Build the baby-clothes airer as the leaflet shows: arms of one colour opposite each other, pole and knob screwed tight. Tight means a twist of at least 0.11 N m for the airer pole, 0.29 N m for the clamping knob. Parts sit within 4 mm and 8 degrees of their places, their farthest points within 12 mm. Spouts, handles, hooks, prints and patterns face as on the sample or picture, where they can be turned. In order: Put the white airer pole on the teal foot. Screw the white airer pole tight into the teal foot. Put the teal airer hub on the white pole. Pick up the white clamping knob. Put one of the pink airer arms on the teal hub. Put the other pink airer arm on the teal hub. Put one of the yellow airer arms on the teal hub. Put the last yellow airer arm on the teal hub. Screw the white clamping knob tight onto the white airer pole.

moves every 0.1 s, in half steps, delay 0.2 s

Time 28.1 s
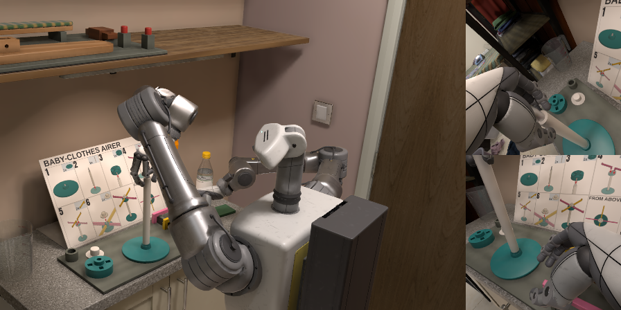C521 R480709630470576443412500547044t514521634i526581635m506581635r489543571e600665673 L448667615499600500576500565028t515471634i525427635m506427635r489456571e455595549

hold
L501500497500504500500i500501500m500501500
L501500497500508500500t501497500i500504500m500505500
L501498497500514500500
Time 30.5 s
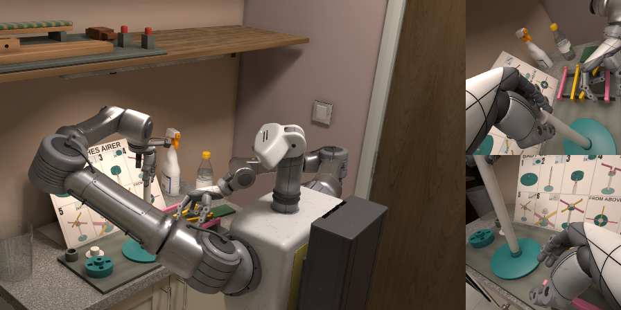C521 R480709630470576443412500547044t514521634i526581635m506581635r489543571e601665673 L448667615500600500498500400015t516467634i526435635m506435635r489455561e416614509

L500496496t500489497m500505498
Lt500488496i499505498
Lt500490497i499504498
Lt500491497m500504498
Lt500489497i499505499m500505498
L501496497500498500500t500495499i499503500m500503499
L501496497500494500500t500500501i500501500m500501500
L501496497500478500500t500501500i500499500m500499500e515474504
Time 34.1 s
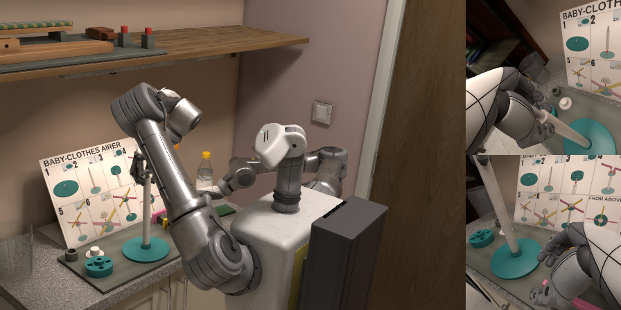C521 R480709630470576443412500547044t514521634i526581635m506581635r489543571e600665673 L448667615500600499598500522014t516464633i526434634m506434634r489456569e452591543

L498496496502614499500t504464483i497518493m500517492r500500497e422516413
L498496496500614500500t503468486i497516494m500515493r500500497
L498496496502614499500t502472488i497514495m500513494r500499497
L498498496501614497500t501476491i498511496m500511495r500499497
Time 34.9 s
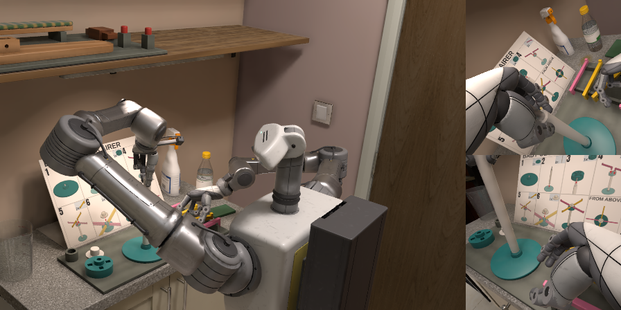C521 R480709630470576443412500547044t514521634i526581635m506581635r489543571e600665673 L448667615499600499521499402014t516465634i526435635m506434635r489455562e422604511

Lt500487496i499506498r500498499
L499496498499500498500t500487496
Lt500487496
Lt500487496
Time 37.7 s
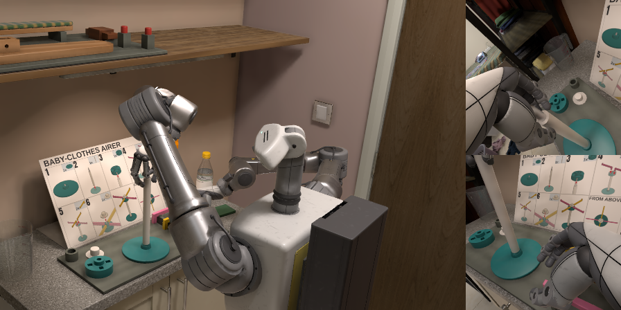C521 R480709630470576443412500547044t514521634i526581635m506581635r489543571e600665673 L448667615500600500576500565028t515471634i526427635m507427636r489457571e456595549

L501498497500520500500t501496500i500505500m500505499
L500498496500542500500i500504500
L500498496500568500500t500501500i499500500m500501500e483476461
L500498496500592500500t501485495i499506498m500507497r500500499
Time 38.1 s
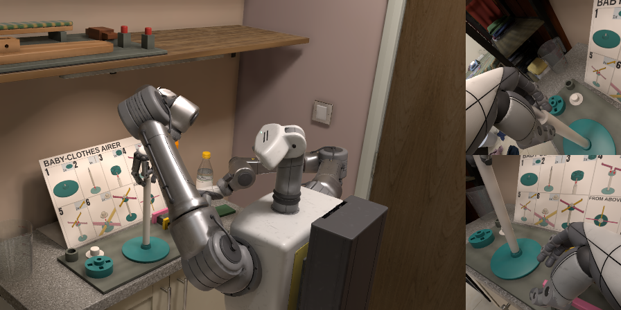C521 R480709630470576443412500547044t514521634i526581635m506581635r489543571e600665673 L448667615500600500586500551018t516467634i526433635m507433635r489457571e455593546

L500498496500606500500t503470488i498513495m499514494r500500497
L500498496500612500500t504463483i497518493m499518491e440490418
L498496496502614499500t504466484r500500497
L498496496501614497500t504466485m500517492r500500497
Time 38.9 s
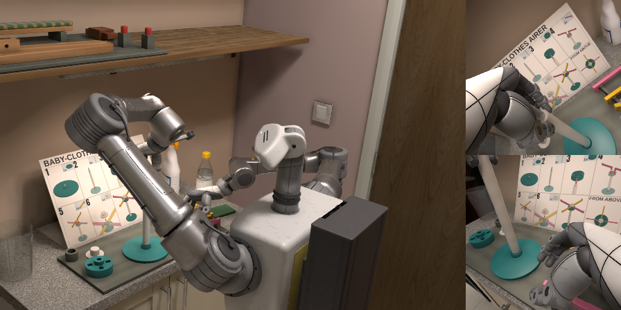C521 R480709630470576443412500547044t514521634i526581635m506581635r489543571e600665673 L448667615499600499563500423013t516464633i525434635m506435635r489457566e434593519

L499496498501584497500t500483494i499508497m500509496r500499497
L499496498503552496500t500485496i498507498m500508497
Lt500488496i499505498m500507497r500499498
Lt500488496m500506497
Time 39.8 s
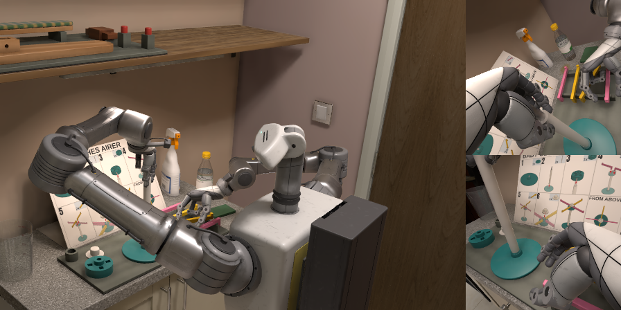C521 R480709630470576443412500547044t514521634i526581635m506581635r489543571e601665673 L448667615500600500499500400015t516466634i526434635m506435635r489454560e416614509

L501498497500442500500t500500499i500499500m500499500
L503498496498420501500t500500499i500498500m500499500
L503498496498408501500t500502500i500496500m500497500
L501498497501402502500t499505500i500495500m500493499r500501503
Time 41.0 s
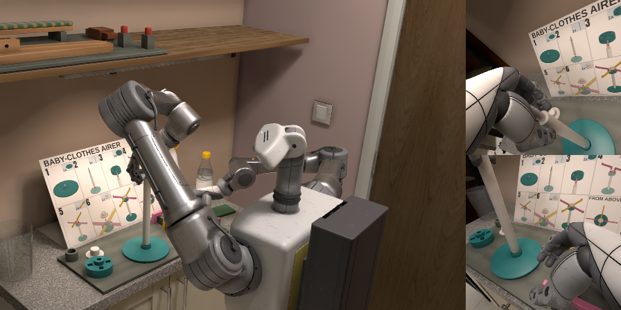C521 R480709630470576443412500547044t514521634i526581635m506581635r489543571e600665673 L448667615500600501600500501029t515472634i526427636m506426635r489457570e449588536

L503500496500426500500
L500500496500456500500
L500500496499482498500
hold
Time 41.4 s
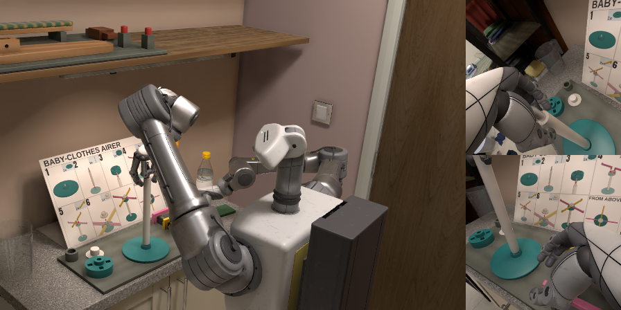C521 R480709630470576443412500547044t514521634i526581635m506581635r489543571e600665673 L448667615499600501580500560029t515472634i526427636m507426635r489457571e456594548

hold
hold
hold
hold
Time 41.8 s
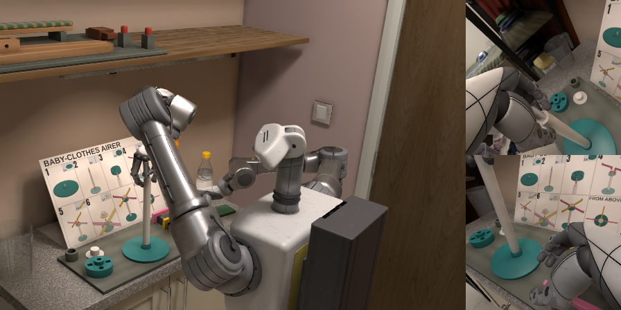C521 R480709630470576443412500547044t514521634i526581635m506581635r489543571e600665673 L448667615500600500575500566029t515472634i526427636m507426635r489457571e456595549

L501500497
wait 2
L500498496
hold
L500498496500502500500t500498500i500505499m500503500
L501498497500506500500t500497500i500507499m500505500
L501498497500510500500i500506500
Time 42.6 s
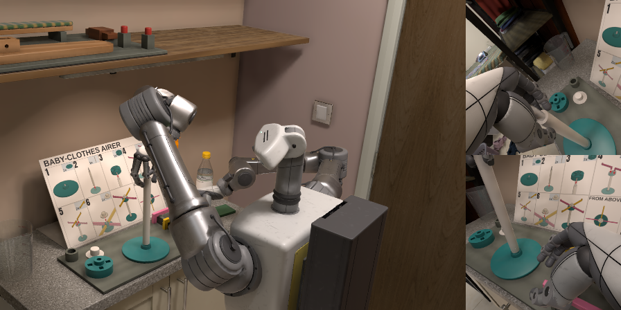C521 R480709630470576443412500547044t514521634i526581635m506581635r489543571e600665673 L448667615500600500575500566029t515472634i526427636m507426635r489457571e456595549

L501498497501514502500t500497500m500505500
L500498496500530500500m500504500
L500498496500556500500t500497501e492478470
L500498496502582499500
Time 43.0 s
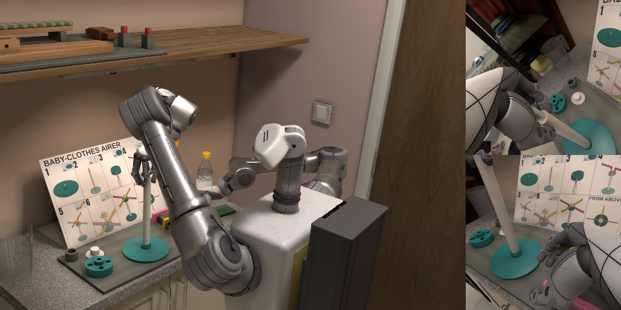C521 R480709630470576443412500547044t514521634i526581635m506581635r489543571e600665673 L448667615500600500579500561020t515469634i526433636m507431635r489457571e456594549

L500498496502600499500t500493498i499505498m499503498
L500498496500610500500t502479492i498512495m499510495r500500497
L500498496500614500500t503472488i497516494m499514493e434496419
L501496497502614499500t502475490i498513495m500512495r500500497
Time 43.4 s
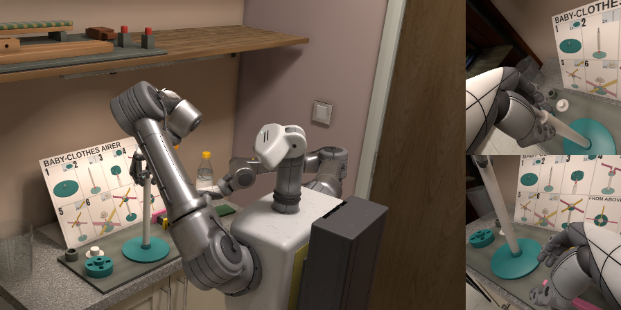C521 R480709630470576443412500547044t514521634i526581635m506581635r489543571e600665673 L448667615500600500599500513017t516467635i526434636m507434635r489457571e451589539

L501496497502614499500t502474490i497514495r500500497
L500496496502614499500t502475490r500500497
L501496497501614497500t502476491i497513496r500500497e407578427
L501496497501606497500t501480493i498512496m499510496r500500497
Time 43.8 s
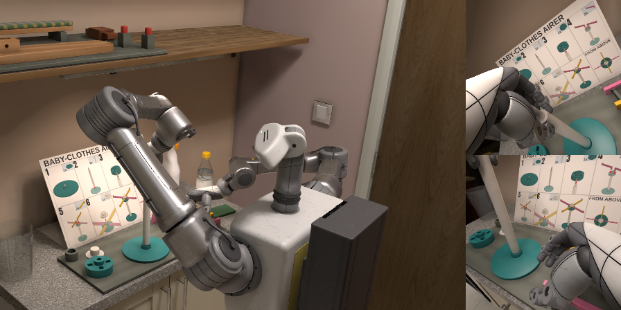C521 R480709629470576443412500547044t514521634i526581635m506581635r489543571e600665673 L448668615499600499571500429014t516465633i526435635m507435634r489456567e431594517

L499496498501596497500t501482494i498510497m499508497r500499497
L499496498501568497500t500485495i498509497m499507497r500499497
L499496498501534497500t500488496i498507498m500505498r500499497
L501496497t500490497i499506498m500504498r500499498
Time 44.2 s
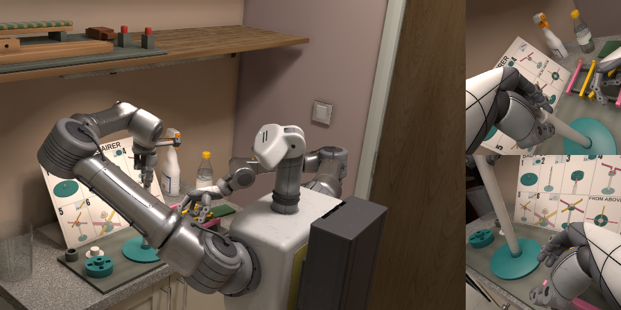C521 R480709630470576443412500547044t514521634i526581635m506581635r489543571e601665673 L448668615499600499513500401014t516466634i526436635m507435635r489456564e420608510

Lt499490497
Lt499490497r499498499
Lt499490497i499505498m500503499
Lt499489496m500504498
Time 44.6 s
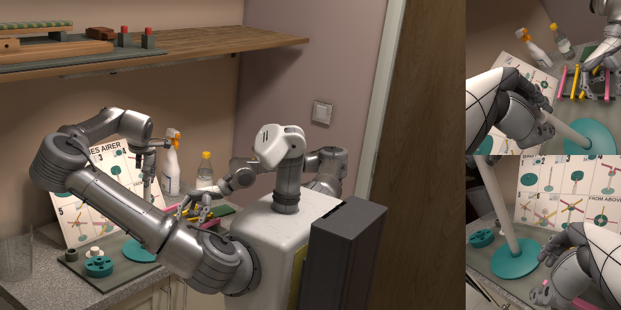C521 R480709630470576443412500547044t514521634i526581635m506581635r489543571e601665673 L448668615499600500498500400015t516467634i526436635m507435635r489455561e416613509

L502494495t499488496i499506498
Lt500486496i498508498m500506498
Lt500483495i498510497m500508497
Lt500481494i498511497m500509497
Lt500483495i498510497
Lt500488497i499507498m499506498
L501494497500496500500t500496499i499502499m500502499
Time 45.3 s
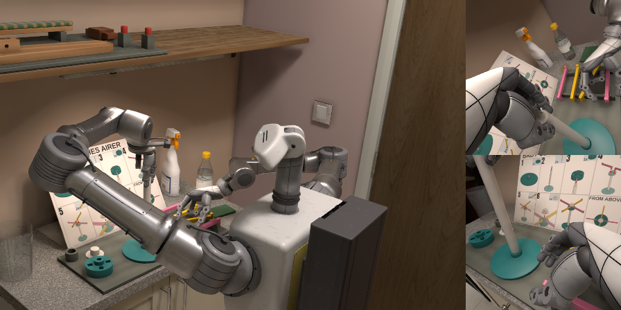C521 R480709630470576443412500547044t514521634i526581635m506581635r489543571e600665673 L448667615500600500499500400014t516466634i526436636m507435635r488453560e416613509

L501494497500488500500t500500499i500499500m500499500
L500496496500466500500t500500499
L500496496500442500500t500500499i500499500m500499500e543434515
L503498496500420500500t500501500i500499499m500499499
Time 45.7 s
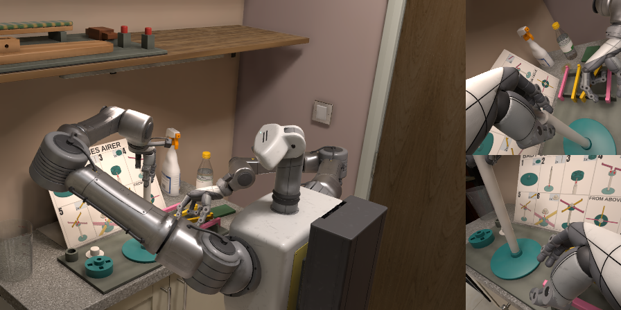C521 R480709630470576443412500547044t514521634i526581635m506581635r489543571e601665673 L448667615500600500502500400017t516467634i526435636m507434635r488453560e417612509

L503498496499408503500t500503500i500497499m500497499
L501498497499402503500t499505500i499492499m500493499r500501503
L499498498499400503500t499504501i499493500m500493500r501503506e584444573
L498500496501400502500m500496501r501503507
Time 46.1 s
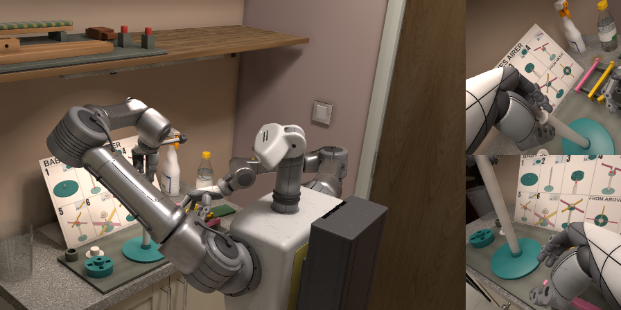C521 R480709630470576443412500547044t514521634i526581635m506581635r489543571e601665673 L448667615501600500551499414020t515469633i526433635m507432635r488453560e428597514

L498498496499400503500t500500501i500499501r501502507
L500498496498400501500r500501505e572490585
L501500497498400501500i500501500
L503500496498400501500r500500502
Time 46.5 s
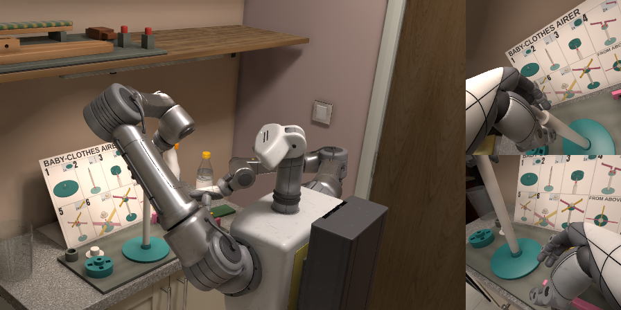C521 R480709630470576443412500547044t514521634i526581635m506581635r489543571e600665673 L448667615501600501594500467031t515473634i525426635m507426635r489456567e443588528

L503500496498402501500
L500502496498412501500
L500502496497428499500
L503500496499456498500
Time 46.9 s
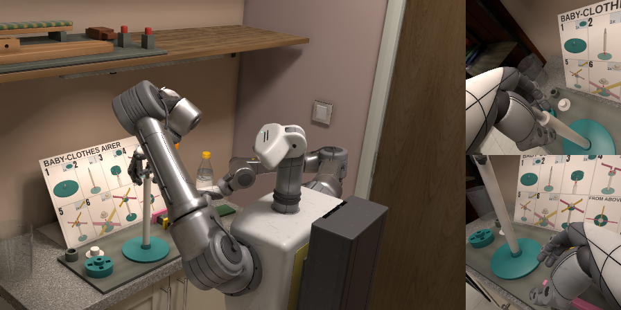C521 R480709630470576443412500547044t514521634i526581635m506581635r489543571e600665673 L448667615500600501593500536029t515472634i525427635m507426636r489457571e454590543

hold
L502500495500498500500
L500498496
Lt500498500i500501500m500502500
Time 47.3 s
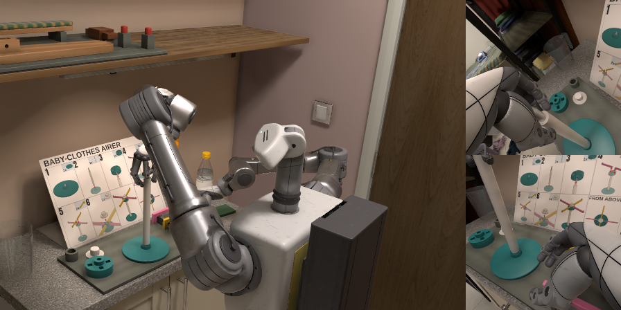C521 R480709630470576443412500547044t514521634i526581635m506581635r489543571e600665673 L448667615500600500575500566029t515472634i525427635m507426636r490457571e456595549

L501498497500504500500t501494500i500504500m500506500
L501500497500508500500
L500498496500512500500t501495500i500504500m500506500e505494497
L500498496500520500500t500500499i500504500
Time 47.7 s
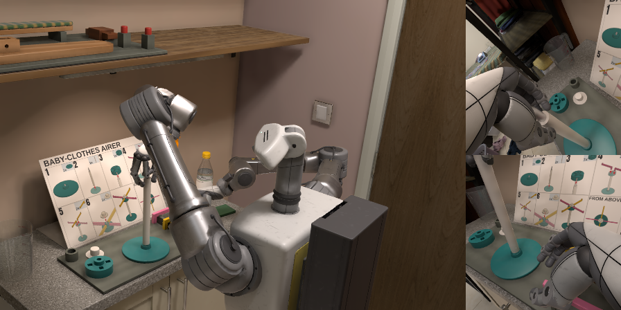C521 R480709630470576443412500547044t514521634i526581635m506581635r489543571e600665673 L448667615500600500576500565026t515470634i525428635m507428636r490457571e456595549

L500498496500542500500t501490497i500504499m499504498r500500499
L500498496500568500500t502478492i499508497m499509495r500500497
L500498496502592499500t503471489i498511496m499512494
L500496496502606499500t504465484i498515494m499515492r500500497
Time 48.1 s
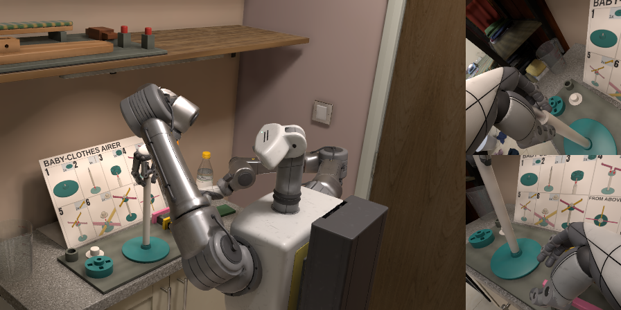C521 R480709630470576443412500547044t514521634i526581635m506581635r489543571e600665673 L448667615500600499586500551018t516467634i525433635m507434635r490457571e456592546

L498496496502614499500t504463483i497516494m499516492r500500497e440488418
L498496496500616500500t504464483i497517493m500517492r500500497
L498496496502614499500t503466485i497516494m500516493r500500497
L498496496502614499500t503469486i498515494m501515493r500499497
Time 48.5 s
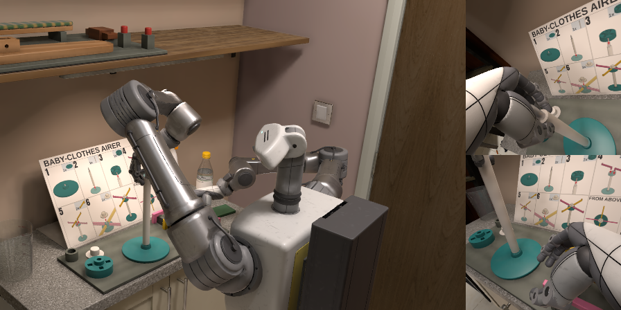C521 R480709630470576443412500547044t514521634i526581635m506581635r489543571e600665673 L448667615500600499596500473013t516464633i525434634m505435634r490457567e444588528

L498496496502616499500t502472489i498513496m500512495r500499497e404566422
L498496496502614499500t501476491i499510496m501510495r500499497
L499496498501602497500t501480493i499508497m500509496
L499496498503584496500t500483495i499507498m500508497r500499498
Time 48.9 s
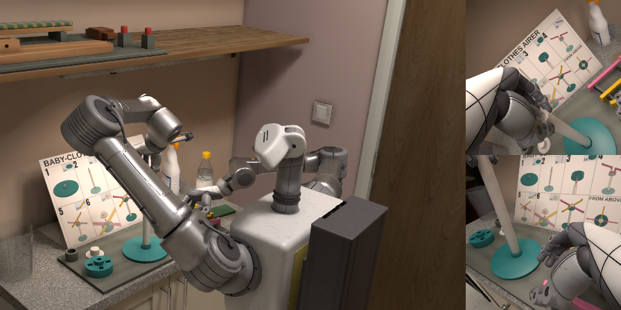C521 R480709630470576443412500547044t514521634i526581635m506581635r489543571e600665673 L448667615499600499547500412014t516464633i525434635m507435635r490456563e425600512

L499496498503552496500t500485495m499507497
Lt500485495r499498499
Lt500486495i498507498
Lt499485495
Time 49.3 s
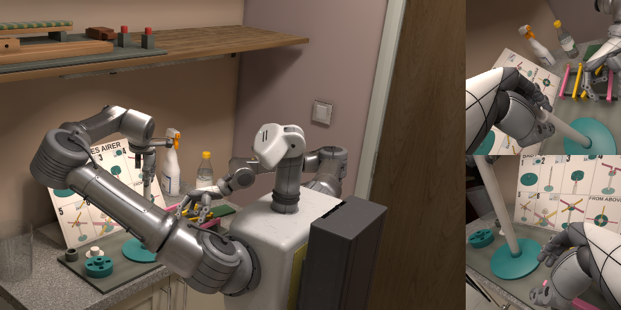C521 R480709630470576443412500547044t514521634i526581635m506581635r489543571e601665673 L448667615499600500500500400014t516464634i526433635m507434635r489455561e417612509

Lt500488496i499506498m500506497
L499498498500496500500t500496499i500502499m500502499
L502498499500488500500t500501500i501500500m500499500
L502498499500466500500i500499500
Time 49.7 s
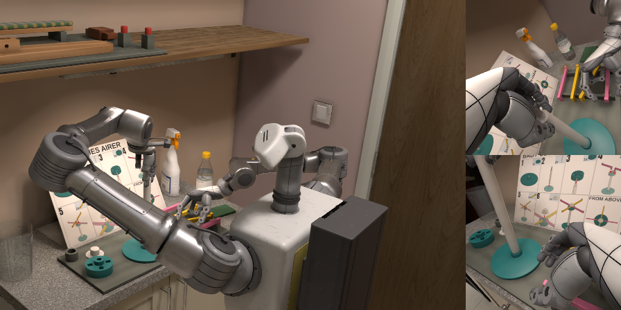C521 R480709630470576443412500547044t514521634i526581635m506581635r489543571e600665673 L448667615500600500499500400014t516465634i525433635m506434635r489453560e416613509

L501498497500442500500i500498500m500499500e543436515
L501498497500420500500t500500499m500498500
L503498496500408500500t500501499i500496500m500496500
L501498497499400503500t499505500i500495500m500494500r501502503e585426561
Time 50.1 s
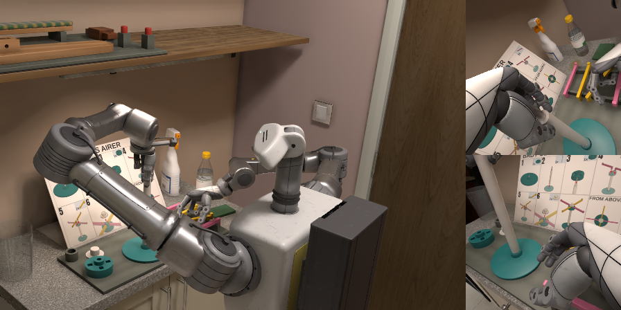C521 R480709630470576443412500547044t514521634i526581635m506581635r489543571e600665673 L448667615500600500521500402018t516467634i526432635m506433635r489453560e421605510

L499498498499398503500t499505500r501503507
L499498498499398503500t499504501r501503507
L500498496499400503500i500499501m501499501r500501506e578474582
L500498496499400503500r500500504
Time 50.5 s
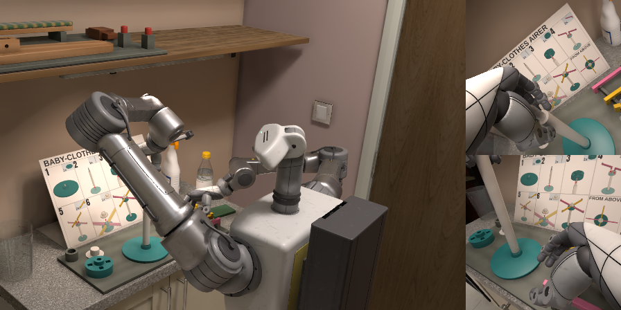C521 R480709630470576443412500547044t514521634i526581635m506581635r489543571e600665673 L448667615501600500582499443028t515472634i526427635m506427635r489456565e440589524

L500498496499400503500t500499500r500500503
L503500496498400501500r500500502
L502500495498402501500e546528576
L500500496498410501500
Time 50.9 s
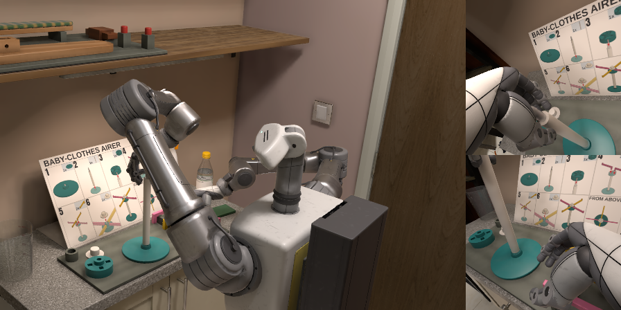C521 R480709630470576443412500547044t514521634i526581635m506581635r489543571e600665673 L448667615500600501600500501030t515473634i526426636m507427636r490456570e450588536

L500498496498426501500
L500498496500456500500
hold
L502500495500498500500
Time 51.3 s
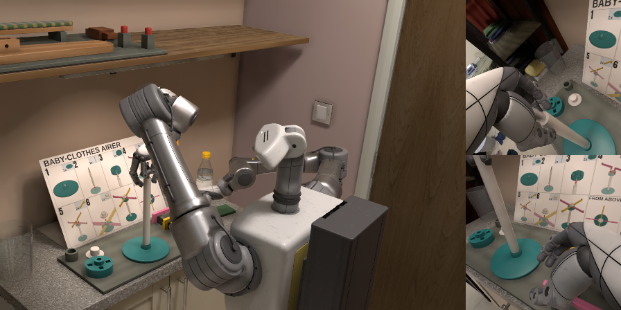C521 R480709630470576443412500547044t514521634i526581635m506581635r489543571e600665673 L448667615500600500580500560029t515472634i526426636m507427636r490456571e457593548

L503500496
Lt500498500i500503500m500503500
L501498497500504500500t501495500i500506500m500506500
L500498496500508500500i500506500
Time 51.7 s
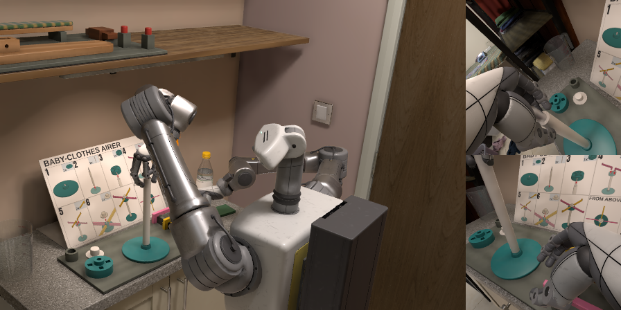C521 R480709629470576443412500547044t514521634i526581635m506581635r489543571e600665673 L448667615500600500576500565029t515472634i526426636m507427636r490456571e457594549

L500498496500512500500t501496500i499505499m500505499
L500498496500520500500t500501500i499502500m500501500
L500498496500542500500t501491498i499505499m500505498r500500499
L501498497500568500500t502478493i499510497m499510496r500500497e486474462
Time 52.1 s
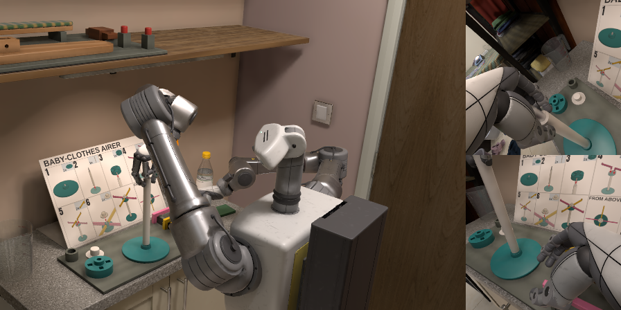C521 R480709630470576443412500547044t514521634i526581635m506581635r489543571e600665673 L448667615500600500579500562019t515468634i526433636m507433636r490456571e457594548

L500498496500592500500t504467486i498516493m499515492
L500496496502606499500t503470487i498514494m499513493r500500497
L498496496502612499500t503472489i497514495m499513494r500500497
L498496496502614499500t502474490r500500497e427506413
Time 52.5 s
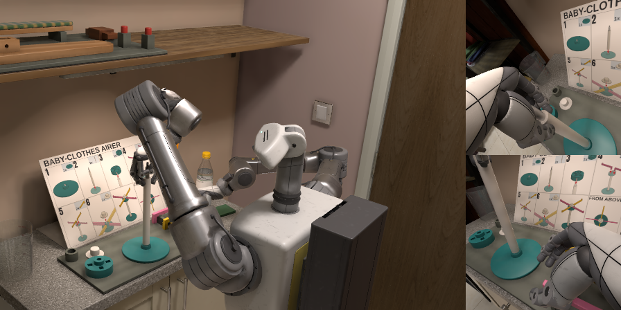C521 R480709630470576443412500547044t514521634i526581635m506581635r489543571e600665673 L448667615500600499597500522014t516465634i526435635m507435635r490456568e454589541

L500496496500616500500t502475491i497513496m500512495r500500497
L500496496500616500500t502478492i498511496m500510496r500499497
L498496496501614497500t501482494i499510497m500508497r500499497e403568423
L498496496501612497500t500486496i499508498m500507498r500499497
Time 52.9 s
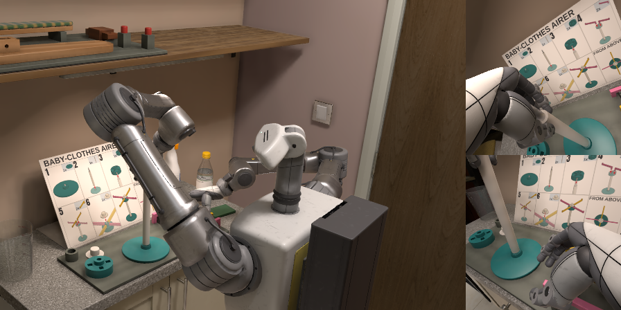C521 R480709630470576443412500547044t514521634i526581635m506581635r489543571e600665673 L448667615500600499584500445014t516465634i525435635m506436634r490456565e439589523

L500496496501602497500t500489497i499507498m500505498
L498496496503584496500t500491497i499506498m500505498r499499498
L498498496503552496500t499493498i499505498m500504498
Lt499495499i499504499m500503499r500499500
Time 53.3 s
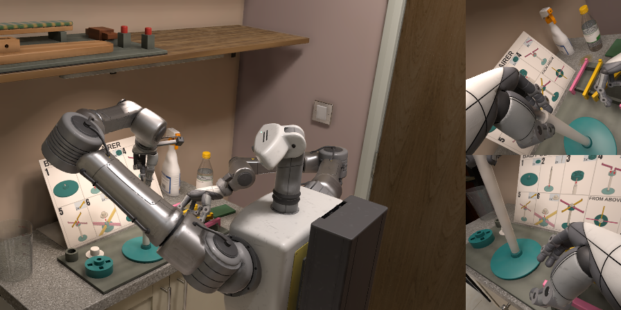C521 R480709630470576443412500547044t514521634i526581635m506581635r489543571e600665673 L448667615499600499521499402015t516466634i526435636m507435635r489455561e422604510

L501496497t499493499i499505499
Lt500488497i498507498m500506498
Lt500491497i499505498m500504498
L501498497500496500500t500497499i500501499m500501499
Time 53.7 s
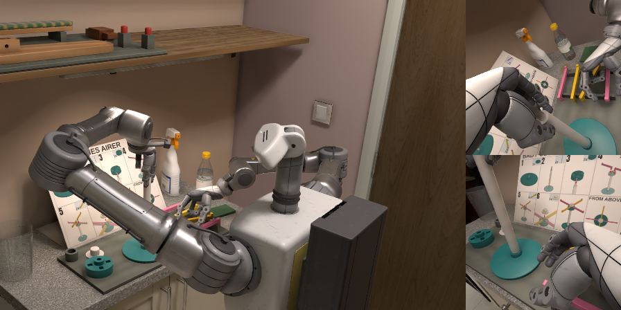C521 R480709630470576443412500547044t514521634i526581635m506581635r489543571e601665673 L448667615499600500498500400016t516467634i526435636m506435635r489454561e416612509

L501500497500488500500t500501500i500499500m500499500
L503498496500466500500t500501500i500499500e526458507
L503498496500442500500t500501500i500499500m500499500
L503498496500420500500t500501500i500499500m500499500
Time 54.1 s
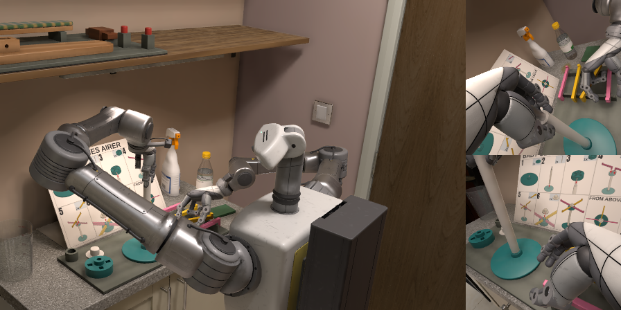C521 R480709630470576443412500547044t514521634i526581635m506581635r489543571e600665673 L448667615500600500502500400017t516467634i526434635m507434635r489454561e417611509

L501498497500408500500t500503500i500496500m500497500
L501498497499402503500t499505500i500493500m500493500r500501503e584428564
L501498497499400503500t499504500i500494500r500501506
L499498498499398503500t500502500i500497500m500496500r500503507
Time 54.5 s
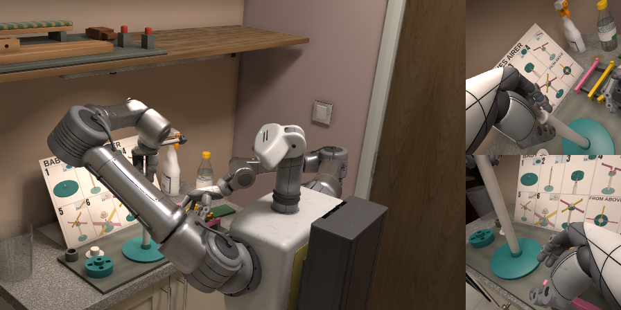C521 R480709630470576443412500547044t514521634i526581635m506581635r489543571e601665673 L448668615501600500550499414020t515469634i526432636m507432635r489454561e428597514

L499498498499400503500r500501506e580476583
L500498496499400503500r500501504
L502498495498400501500r500500503
L503498496498400501500
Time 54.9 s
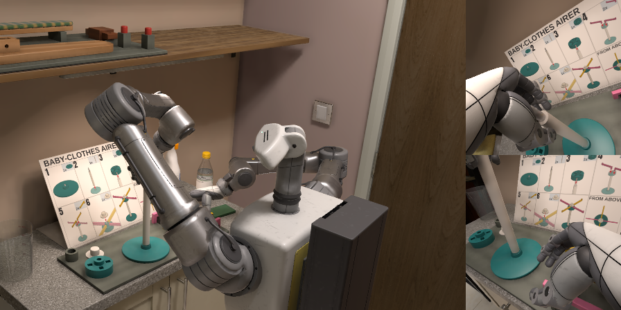C521 R480709630470576443412500547044t514521634i526581635m506581635r489543571e600665673 L448668615501600500594499467030t515472634i526427635m507426635r489457568e444588528

L501500497498402501500e545528578
L501500497498412501500
L503500496500426500500
L503500496500456500500
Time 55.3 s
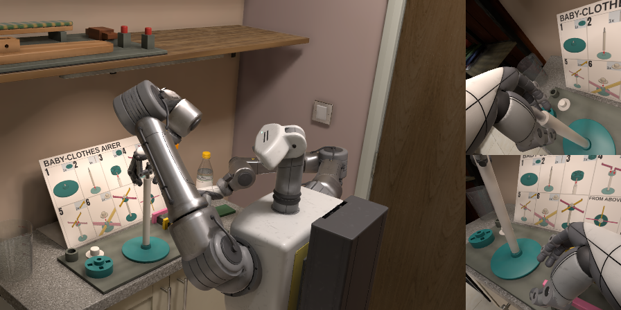C521 R480709630470576443412500547044t514521634i526581635m506581635r489543571e600665673 L448667615500600500590500543030t515473634i526427635m507426635r489457571e457591546

hold
hold
L502498495500500500500
hold
